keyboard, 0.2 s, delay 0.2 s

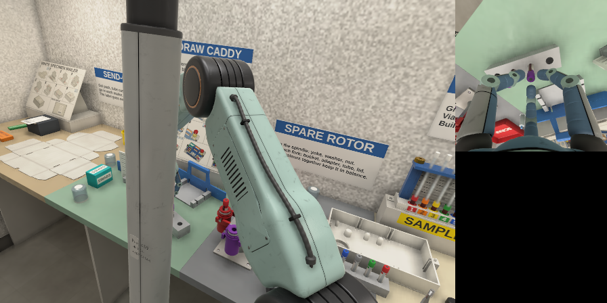R -170 531 698, 0 100 0, 6 0 100, 25, tips 0 -20 147, 18 10 147, -18 10 147. Base. Camera 1474, 4 44 90, 100 -8 0

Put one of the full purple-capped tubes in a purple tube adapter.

> f3
